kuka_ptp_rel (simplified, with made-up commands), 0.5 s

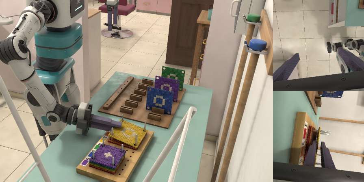R joints 57 81 -124 97 -81 -59 77, 467 -473 60, 99 7 -15, 15 -3 99, 14. L joints 93 98 -75 144 104 -101 47, 241 350 222, 0 0 -100, 0 -100 0, 128. Torso joints 392. Base. Camera 668 -1453 775, -12 87 -48, 98 17 6

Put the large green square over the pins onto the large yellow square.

R: PTP_REL {A1 -1.41, A2 7.19, A3 0.93, A4 15.57, A5 5.83, A6 -0.62, A7 -8.61}
L: PTP_REL {A1 -0.03, A2 0.03, A3 -0.03, A4 -0.05, A5 -0.04, A6 0.03, A7 -0.08}
